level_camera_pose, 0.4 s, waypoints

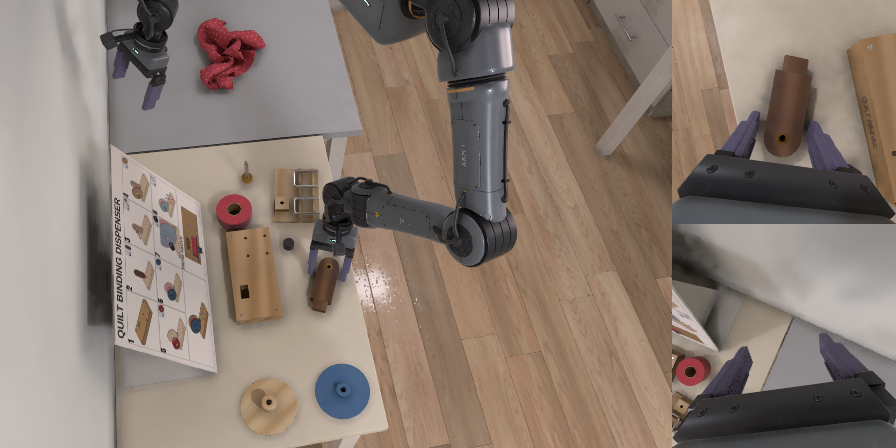R -349 1067 929, -36 91 -21, -70 -11 71, 94. L 96 1280 607, -8 91 -41, -98 1 20, 66. Base. Camera 1299, 8 87 49, 100 -9 0
R413767482464591479430489571094 L524820402492591459402501520066 B500500500

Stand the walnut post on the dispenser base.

L524820402492591459402501520026
